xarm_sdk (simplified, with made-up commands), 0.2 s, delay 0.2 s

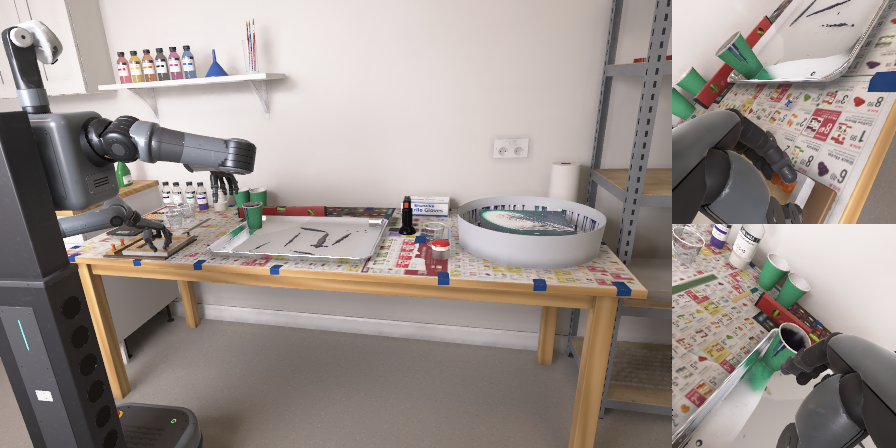R 537 -240 224, 0 2 -100, 100 2 0, 96, tips 17 -13 122, 29 104 124, 6 107 125, -18 107 121. L 435 1 48, 7 -3 -100, -82 57 -7, 25, tips 15 -30 123, 25 -62 123, 6 -80 125, -13 -41 61. Base. Camera -928 -974 603, 93 19 -31, 18 -98 -6
right.set_servo_cartesian([537.3, -239.6, 223.6, -179.9, -1.4, 90.9])
right.set_gripper_position(850)
right.move_thumb(16.8, -12.7, 121.9)
right.move_index(28.9, 104.1, 124.2)
right.move_middle(5.6, 107.1, 124.6)
right.move_ring(-18.0, 106.9, 121.1)
left.set_servo_cartesian([434.7, 0.7, 48.0, -175.9, 0.7, -125.1])
left.set_gripper_position(223)
left.move_thumb(15.0, -29.6, 122.6)
left.move_index(25.0, -62.4, 122.7)
left.move_middle(5.6, -80.1, 124.9)
left.move_ring(-13.3, -40.5, 60.7)
base.move(0.0, 0.0, 0.0)

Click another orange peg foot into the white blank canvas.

right.set_servo_cartesian([537.4, -239.4, 223.5, -179.9, -1.4, 90.9])
right.move_thumb(16.7, -12.7, 122.2)
right.move_index(28.6, 105.5, 123.9)
right.move_middle(5.6, 107.0, 124.6)
right.move_ring(-18.0, 106.8, 121.1)
left.set_servo_cartesian([434.8, 0.8, 48.2, -175.8, 0.7, -125.1])
left.set_gripper_position(303)
left.move_thumb(16.5, -25.2, 123.1)
left.move_index(25.6, -73.0, 125.3)
left.move_middle(5.6, -76.4, 124.6)
left.move_ring(-13.2, -40.1, 65.9)
